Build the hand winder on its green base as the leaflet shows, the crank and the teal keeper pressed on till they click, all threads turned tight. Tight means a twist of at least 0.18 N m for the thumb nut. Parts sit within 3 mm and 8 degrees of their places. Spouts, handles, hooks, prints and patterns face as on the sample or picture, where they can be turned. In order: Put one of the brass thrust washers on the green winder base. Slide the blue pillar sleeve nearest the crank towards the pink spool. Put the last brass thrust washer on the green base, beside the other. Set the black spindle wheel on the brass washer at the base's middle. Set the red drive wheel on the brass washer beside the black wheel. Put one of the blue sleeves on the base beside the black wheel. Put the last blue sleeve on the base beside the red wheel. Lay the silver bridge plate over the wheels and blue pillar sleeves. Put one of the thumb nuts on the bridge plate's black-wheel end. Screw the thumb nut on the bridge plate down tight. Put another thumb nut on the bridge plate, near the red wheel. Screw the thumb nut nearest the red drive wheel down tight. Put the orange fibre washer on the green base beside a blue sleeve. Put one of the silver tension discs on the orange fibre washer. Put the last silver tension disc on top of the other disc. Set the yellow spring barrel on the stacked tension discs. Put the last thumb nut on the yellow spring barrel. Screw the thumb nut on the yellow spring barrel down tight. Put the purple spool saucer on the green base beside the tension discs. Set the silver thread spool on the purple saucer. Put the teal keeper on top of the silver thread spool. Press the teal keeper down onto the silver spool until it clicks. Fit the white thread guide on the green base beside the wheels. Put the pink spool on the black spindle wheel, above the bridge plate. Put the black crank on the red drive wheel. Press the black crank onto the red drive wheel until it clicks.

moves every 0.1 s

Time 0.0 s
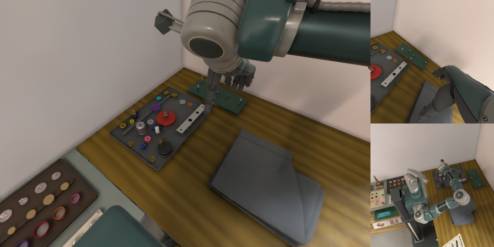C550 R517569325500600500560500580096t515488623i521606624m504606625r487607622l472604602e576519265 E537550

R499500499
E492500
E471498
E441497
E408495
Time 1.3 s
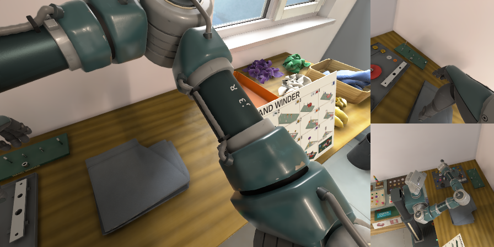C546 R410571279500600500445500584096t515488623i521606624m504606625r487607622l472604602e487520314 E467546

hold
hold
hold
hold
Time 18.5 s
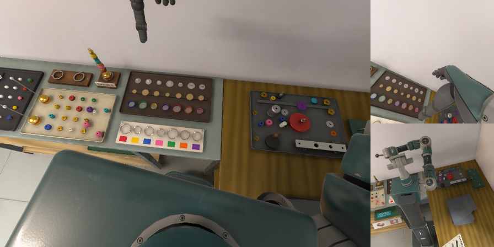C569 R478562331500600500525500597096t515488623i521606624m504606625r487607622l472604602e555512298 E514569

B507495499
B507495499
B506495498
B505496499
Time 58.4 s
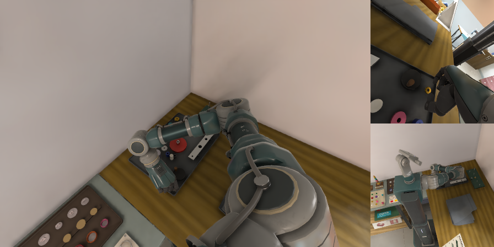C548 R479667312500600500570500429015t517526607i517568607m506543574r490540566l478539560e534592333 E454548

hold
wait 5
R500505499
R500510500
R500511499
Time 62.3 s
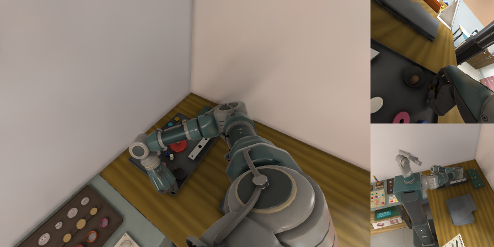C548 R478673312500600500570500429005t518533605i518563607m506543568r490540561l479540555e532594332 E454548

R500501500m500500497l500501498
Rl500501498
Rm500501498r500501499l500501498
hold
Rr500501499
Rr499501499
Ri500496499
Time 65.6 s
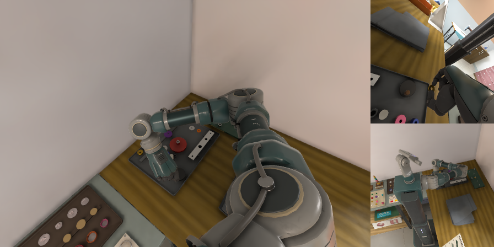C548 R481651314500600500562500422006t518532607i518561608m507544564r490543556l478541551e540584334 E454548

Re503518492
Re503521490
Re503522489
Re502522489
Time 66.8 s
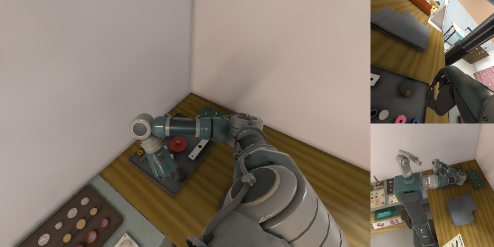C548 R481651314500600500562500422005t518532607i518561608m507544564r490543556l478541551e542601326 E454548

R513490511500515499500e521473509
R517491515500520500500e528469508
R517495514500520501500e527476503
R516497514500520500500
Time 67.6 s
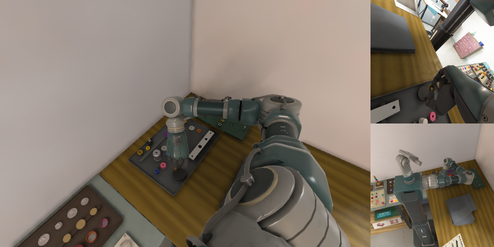C548 R494648327500600500510500400005t518532607i518561608m507544564r490543556l478541551e561584326 E454548

R516499514501520500500
R515499515501520500500
R516499514500519500500
R516499514500519500500
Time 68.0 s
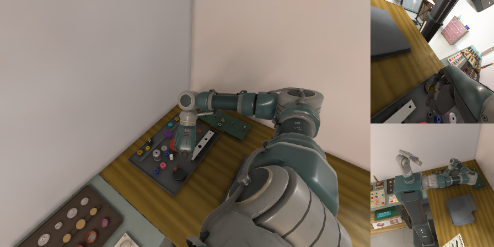C548 R501648334500600500481500402005t518532607i518561608m507544564r490543556l478541551e569576324 E454548

R516499514500519500500
R516499515501520500500
R515499515501520500500
R515499514500519501500
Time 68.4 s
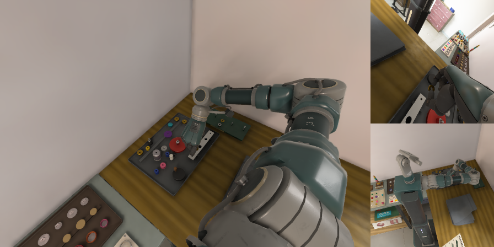C548 R507648340501600500454500411005t518532607i518561608m507544564r490543556l478541551e575567322 E454548

R516499514500519501500
R516499514500520500500
R516499514500520500500
R516499514501519500500
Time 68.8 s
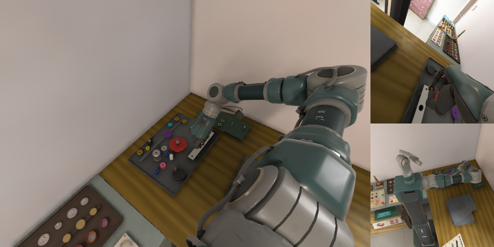C548 R513648346500600499433500426005t518532607i518561608m507544564r490543556l478541551e579558320 E454548

R516499514501519500500
R515499514500520500500
R515500514500520500500
R516500515501519500500
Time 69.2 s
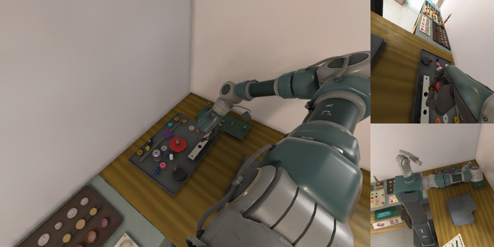C548 R521648353501600500413500451005t518532607i518561608m507544564r490543556l478541551e580551318 E454548

R516499514501519501500
R516498514500519501500
R516499514500520500500
R515499514500520500500t501512494m500501499r500501499
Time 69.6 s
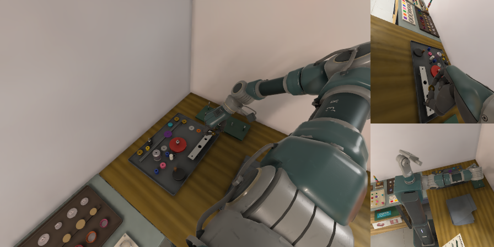C548 R527648360500600500403500477005t518532607i518561608m507544564r490543556l478541551e581545316 E454548

R515499514501519500500
R516499514501519500500e505499495
R517499514500520500500e507501493
R516499514500520500500e507502493
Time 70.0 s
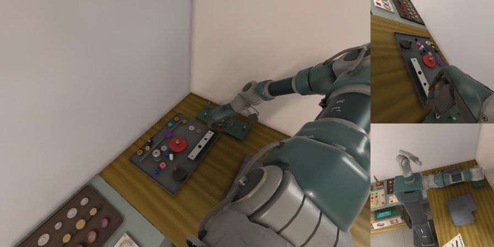C548 R534647366500600500400500506006t518533607i518562608m506545563r490543556l478541551e583543314 E454548

R516499514500520500500e507503493
R515499514501519500500e507503493
R516499514501519500500e506503494
R516500514500520500500e506505494
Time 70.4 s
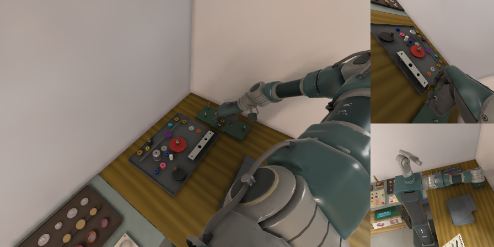C548 R541648373500600500406500533006t518533607i518562608m506545563r490543556l478541551e586544311 E454548

R516500514500520500500e506506494
R515500514500520500500e505506495
R516500514500519500500e503506498
R516501514501519500500e503507498
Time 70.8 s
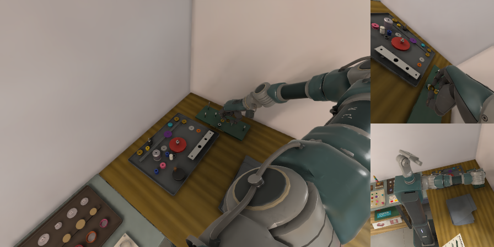C548 R547648379500600500419500559006t518533607i518562608m506545563r490543556l478541551e588545309 E454548

R516502514501520500500e502506499
R515503514500520500500e501507500
R515503514500519500500e499507503
R513505513500518500500e497506505
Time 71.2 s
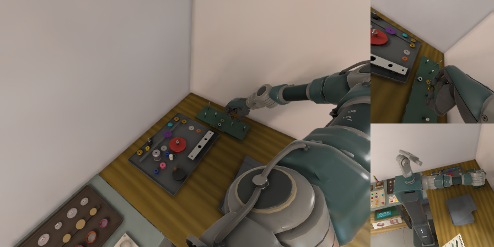C548 R554650386500600500439500579006t518533607i518562608m506545563r490543556l478541551e589547308 E454548

R513506512500517500500e496504505
R510508510501514500500
R507510506501510500500
R503514503500506499500
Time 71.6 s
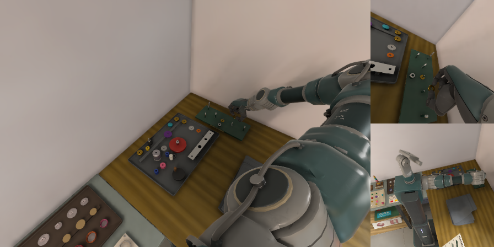C548 R559654390500600501454499589006t518533607i518562608m506545563r490543556l478541551e587548310 E454548

R501519501500503499500
R499522500500501500500
R499519499
R499510499
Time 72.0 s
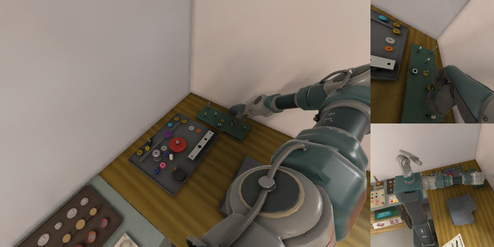C548 R559662390500600500455500589006t518533607i518562608m506545563r490543556l478541551e585554313 E454548

hold
hold
hold
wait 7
R497496499
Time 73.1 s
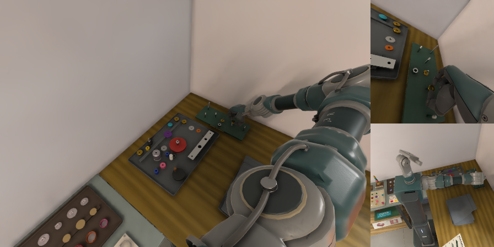C548 R559663390500600500455500589006t518533607i518562608m506545563r490543556l478541551e585555313 E454548

hold
R498496498
hold
hold
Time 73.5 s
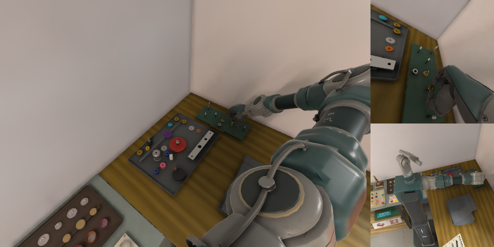C548 R559662390500600500455500589006t518533607i518562608m506545563r490543556l478541551e585554313 E454548

hold
R498483499
R498467499e507485492
R499457498e508477488
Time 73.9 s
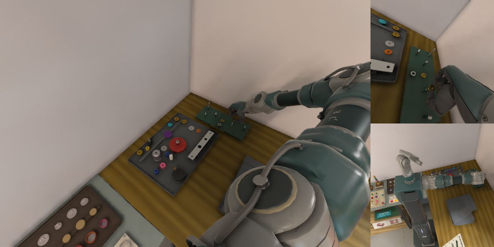C548 R558658390500600500455500589006t518533607i518562608m506545563r490543556l478541551e586550311 E454548

R497456498e506478490
R498464498e505482490
R498475499
R498488499499500500500
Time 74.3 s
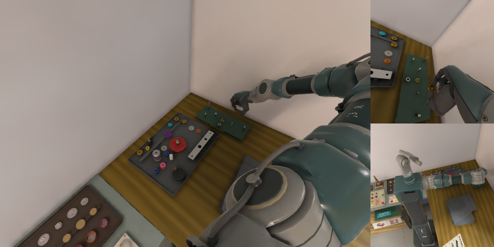C548 R558643390500600500455500590006t518533607i518562608m506545563r490543556l478541551e589542307 E454548

hold
hold
hold
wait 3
R499500499
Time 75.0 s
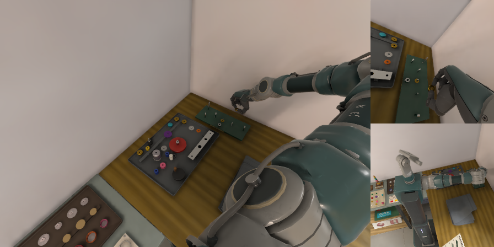C548 R558641390500600499455501589006t518533607i518562608m506545563r490543556l478541551e589541307 E454548

hold
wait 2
R498499498
R495499498500499500500
R489499499500497500500
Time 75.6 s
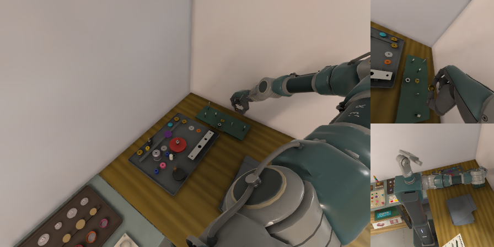C548 R558641390500600499455501589006t518533607i518562608m506545563r490543556l478541551e588541307 E454548

R481500500501496500500
R474500500501494500500
R467500500500492500500
R460501499500491500500
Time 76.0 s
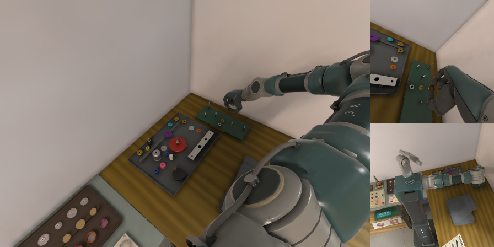C548 R548642391500600500447500585006t518533607i518562608m506545563r490543556l478541551e587543310 E454548

R454502497500489500500
R448501495500488500500
R443501493500487500500
R440501490500486500500
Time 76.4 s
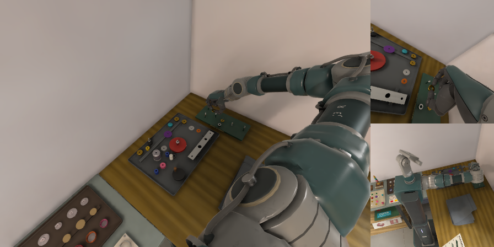C548 R527643390500600500434500575006t518533607i518562608m506545563r490543556l478541551e583549315 E454548

R439500489500486500500
R441499487500487500500
R446498486501488500500
R452497487501490501500
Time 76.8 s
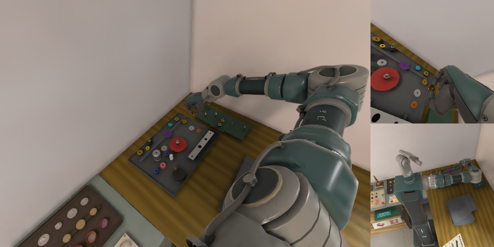C548 R503643385500600500421500561006t518533607i518562608m506545563r490543556l478541551e578559320 E454548

R458496489500492501500e487527507
R466495491500495500500e491541501
R475496492e493546496
R482493496e493546493
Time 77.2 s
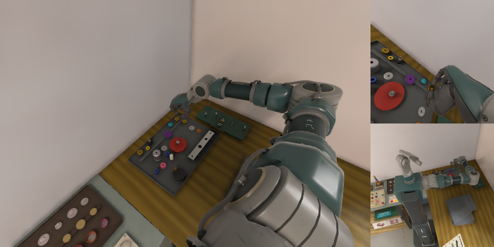C548 R489642382500600500416500554006t518533607i518562608m506545563r490543556l478541551e574573321 E454548

R491492501501503501500e493540492
R500492505501506501500e494535490
R510494506500509500500e496532488
R519496507500511500500e499529485
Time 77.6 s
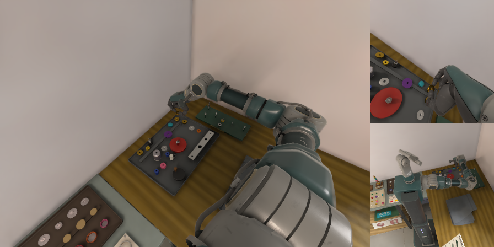C548 R489640384500600500421500561006t518533607i518562608m506545563r490543556l478541551e572588317 E454548

R525498508500512500500e501526484
R530499508500513500500e503523483
R533500507501513500500e503521482
R534501505501513500500e504519481
